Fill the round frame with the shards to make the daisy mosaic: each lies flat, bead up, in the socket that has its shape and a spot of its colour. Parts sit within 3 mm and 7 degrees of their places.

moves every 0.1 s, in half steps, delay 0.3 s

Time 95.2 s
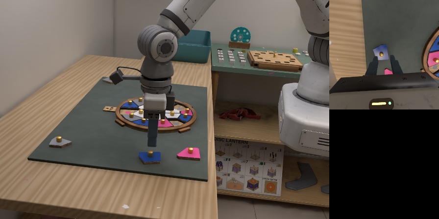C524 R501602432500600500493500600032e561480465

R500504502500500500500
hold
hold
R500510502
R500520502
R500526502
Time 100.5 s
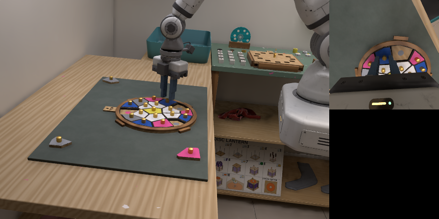C524 R510602519500600500576500435024e565469510

R396500599500496500500
R394500604500494500500
R392500604502494500500
R392500602502494500500
R394500600500494502500
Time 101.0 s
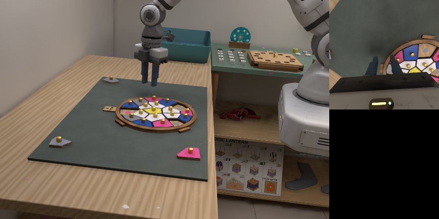C524 R492599536500600500578500437032e558477519

R401504597500496502500
R412508586500496502500
R438516559
R465522532502498502500
R487520511
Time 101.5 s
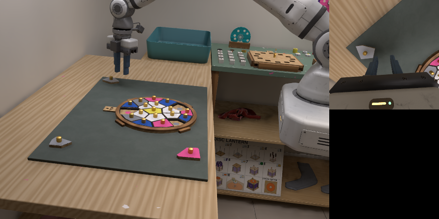C524 R463599564501600499581499441032e541507534

R494516503
hold
hold
hold
hold
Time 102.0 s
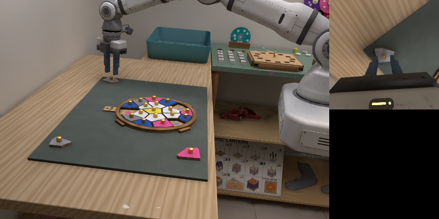C524 R456604570500600500582500443032e538517537

R500512498
R500522498
R502526498
R500520498500500500468
R500512500
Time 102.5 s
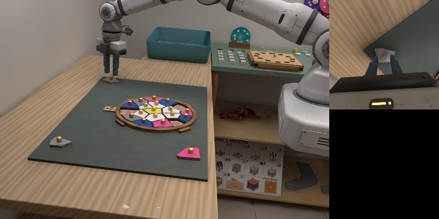C524 R456605570500600500582500443032e538518537

R500504500
hold
hold
hold
R500496500
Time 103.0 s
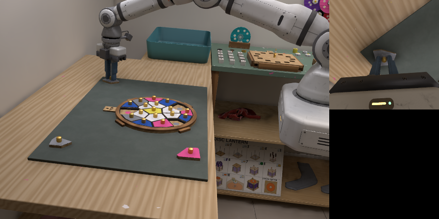C524 R456609570500600500582500443012e537520537

R500482500
R502464498
R509448493
R520444482
R546454459500502500500
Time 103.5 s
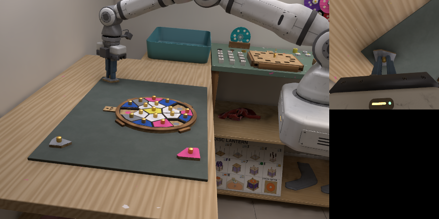C524 R456606570500600500582500443011e538518536

R572474434
R594488414500504500500
R603496405498504498500
R608500402498506498500
R608502402
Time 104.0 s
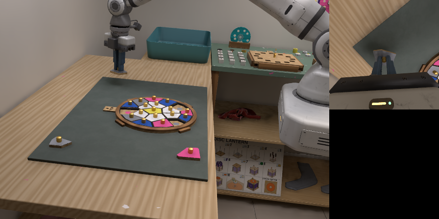C524 R469597558499600501581501441011e547494529

R608500402500504498500
R608500402500504498500
R608500402500506498500
R607502404
R599506409498504498500
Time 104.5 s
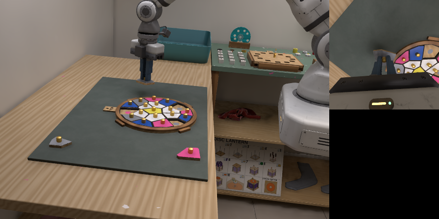C524 R494597535499600501579501438011e559476519

R588512420
R561524445
R533532468500502500500
R513534487
R504526496
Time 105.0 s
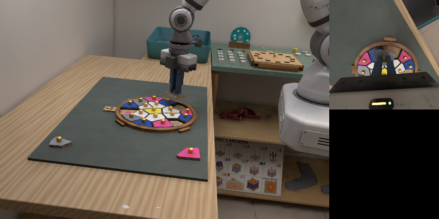C524 R520599512500600500577500436011e572464506

R502514500
hold
hold
hold
R498504500
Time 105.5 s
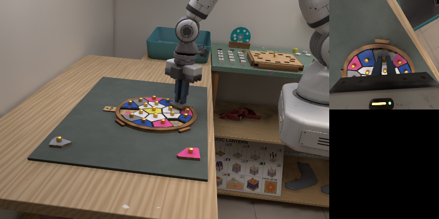C524 R521605510500600500576500435011e569466506

R498510500
R498516500
R498514500500500498513
R500510500
hold
hold
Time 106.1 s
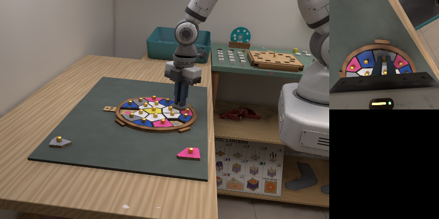C524 R521607510500600500576500435011e567468506

hold
hold
R500496500
R500486500
R498476498
R493464493500494502500
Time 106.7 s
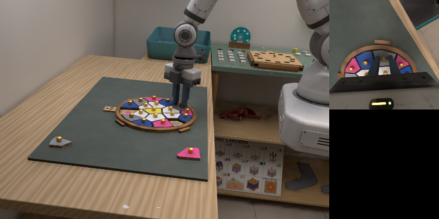C524 R521608510501600500576500435024e566468506

R480460482500486502508
R453468459500468502500
R425482435502452502500
R405494417502438502500
R396498408502432502500
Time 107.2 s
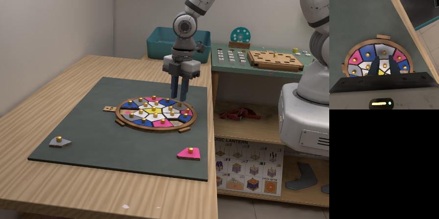C524 R516600506499600500583501444029e570465503

R394500404502430504500
R391500403504428504500
R394500404504428504500
R392500405504428502500
R392500405504428502500
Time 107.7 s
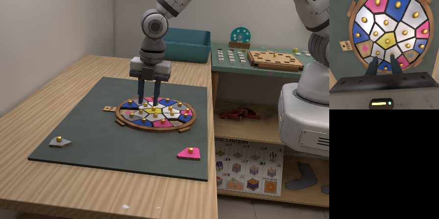C524 R493599486497600502600503492032e561472494

R392500405504428504500
R392500405506430503500
R394500406506430503500
R398504412506434501500
R412508423506442501500
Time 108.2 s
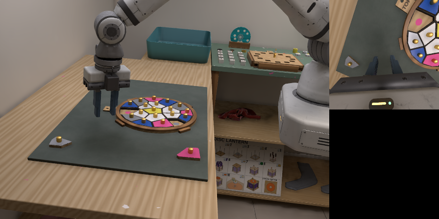C524 R466599462494600504584503554032e547489481

R438516446504460502500
R465520471502478502500
R485518490500490502500
R494514497
R498508500
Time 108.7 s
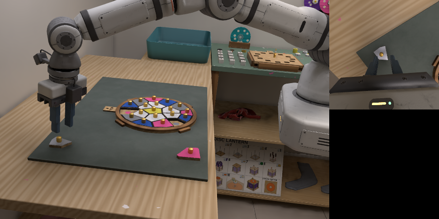C524 R444602443492599506549499587032e535521469

hold
hold
hold
R500512500
R502522500
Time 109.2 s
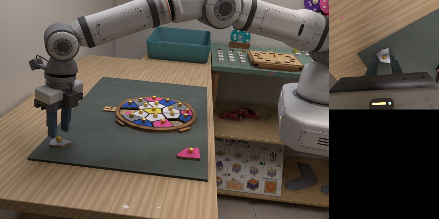C524 R443604443491599505547500588032e534523469

R502526500
R500520500500500500468
R500512500
hold
hold
hold
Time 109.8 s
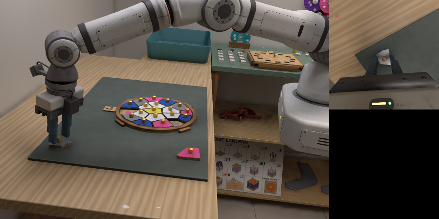C524 R443609443491599505547500588032e534526469

hold
R500496500
R500482500
R502466502
R511448505500492500500
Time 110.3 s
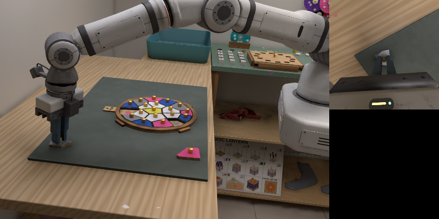C524 R443609443491599505547500588011e534526469

R523442512500480498500
R551454527501452494500
R581476544501424492500
R606490555501402492500
R619494562501390492500
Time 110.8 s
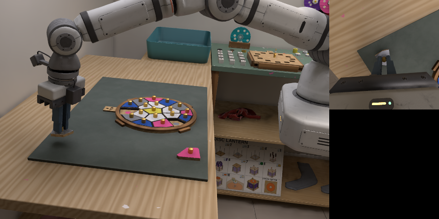C524 R446598444491599504539500592011e538511471

R623500566501384492500
R623502566499384492500
R623502566497386494500
R625500563498386496500
R623500564496384498500
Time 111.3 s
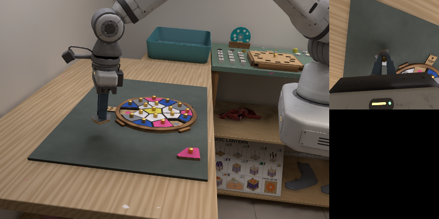C524 R474596459495600499451499587011e552483481

R621502564494384499500
R613508561494392501500
R600514552494406501500
R570524535496434500500
R538532520498462500500
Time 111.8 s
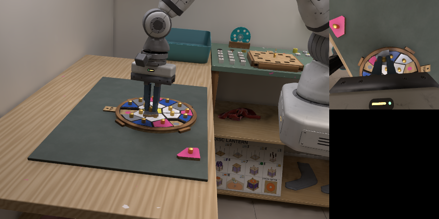C524 R505597475501600492400501506011e567468491

R515532509498482500500
R504524502500494500500
R502514500
hold
hold
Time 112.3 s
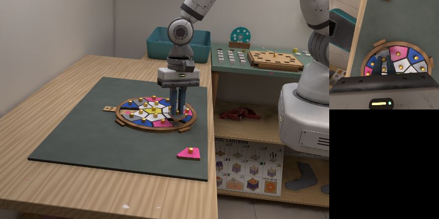C524 R518603481504599490406500465011e567467493

hold
R500504500498500500500
R498510502498500498500
R500514502
R500514500500500500513
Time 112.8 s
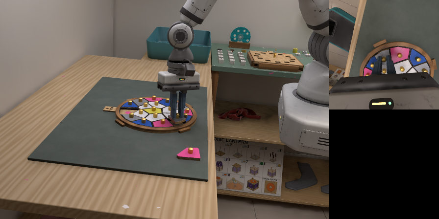C524 R518605481504599490406500465011e566468493

hold
R500504500
hold
R500498500
R500488500
